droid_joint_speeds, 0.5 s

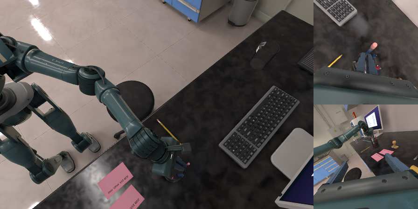R joints 21 40 -17 131 -93 49 -13, 411 -64 235, 36 92 -14, 90 -38 -19, 110. L joints 79 35 -60 43 -133 71 -140, 710 446 142, 48 28 -83, 55 -84 3, 6. Torso joints 360. Camera 731 342 776, -36 27 -89, 65 76 -3

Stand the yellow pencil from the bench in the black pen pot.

[0.00, 0.00, 0.00, 0.00, 0.00, 0.00, 0.00, 0.00, 0.00, -0.01, 0.00, -0.01, 0.00, 0.00, 0.00, 0.81, 0.000]
